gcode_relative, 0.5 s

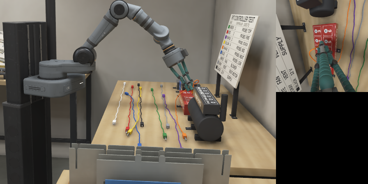R 715 198 977, 55 -1 -83, -47 -83 -30, 16. Base. Camera 1033 -1457 1347, -33 92 -23, 94 34 3

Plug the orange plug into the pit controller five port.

G91 G1 X-1.2 Y-2.1 Z-7.1 A0.0 B0.0 C0.0 S0.5
